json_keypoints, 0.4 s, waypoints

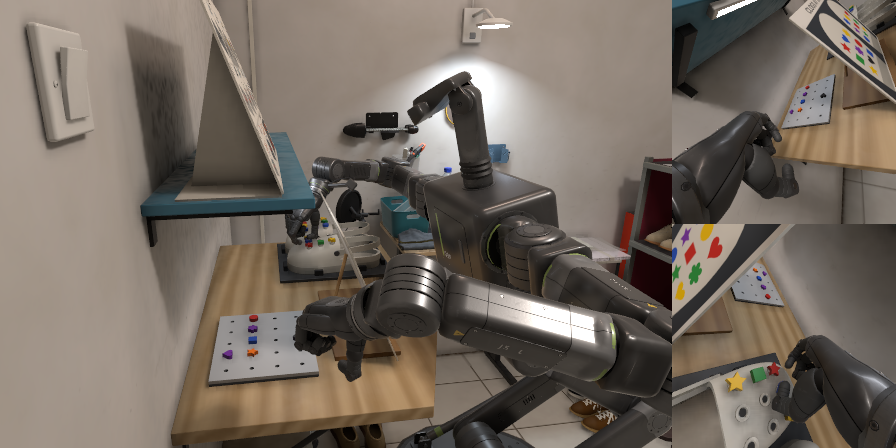R 415 -299 86, 6 3 -100, 78 62 7, 11, tips 16 29 101, 17 68 107, 6 43 74, -10 40 66, -21 40 59. L 465 330 130, 15 -23 -96, -50 82 -27, 23, tips 16 -20 106, 16 -73 107, 6 -44 74, -10 -40 66, -21 -39 59. Base. Camera 568 914 514, -19 -94 -29, -98 20 -1
{"right": {"points": [407.6, -302.5, 205.8, 402.7, -308.4, 85.0, 427.1, -289.0, 87.1], "thumb": [16.2, 29.4, 100.6], "index": [17.3, 67.8, 107.4], "middle": [6.2, 43.4, 74.0], "ring": [-10.1, 40.4, 65.7], "little": [-21.4, 39.6, 58.9]}, "left": {"points": [447.0, 357.0, 245.5, 454.2, 347.4, 124.1, 475.8, 312.1, 135.9], "thumb": [16.5, -20.4, 106.1], "index": [16.5, -73.3, 107.3], "middle": [6.0, -43.6, 73.8], "ring": [-9.7, -40.1, 66.1], "little": [-21.0, -39.1, 59.4]}, "base": [0.0, 0.0, 0.000]}

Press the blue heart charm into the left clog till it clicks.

{"right": {"points": [409.9, -301.7, 200.1, 399.0, -310.9, 78.8, 434.6, -282.4, 82.0], "thumb": [17.3, 15.9, 110.5], "index": [16.3, 72.8, 107.4], "middle": [6.2, 43.5, 73.9], "ring": [-10.2, 40.9, 65.1], "little": [-21.5, 38.7, 59.8]}, "left": {"points": [449.1, 356.5, 245.5, 456.2, 347.0, 124.2, 477.9, 311.6, 135.9], "thumb": [17.0, -19.9, 106.1], "index": [16.5, -73.6, 107.3], "middle": [6.0, -43.7, 73.3], "ring": [-9.8, -39.8, 66.1], "little": [-21.0, -38.6, 59.8]}, "base": [0.2, 0.1, 0.001]}
